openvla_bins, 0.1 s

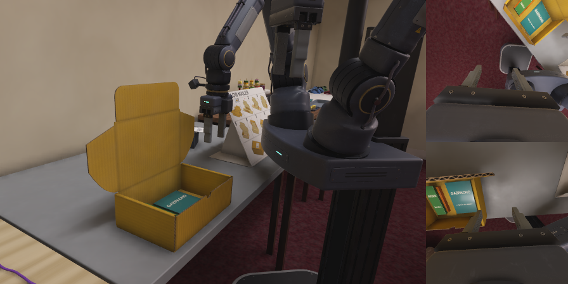R 5 -18 874, -6 96 27, 51 -21 84, 68. L 131 -129 520, -5 96 28, -16 -28 95, 70. Base. Camera 396, 5 -96 -28

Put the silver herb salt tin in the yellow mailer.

129 121 147 128 128 127 164 128 128 128 128 128 128 162 128 128 128
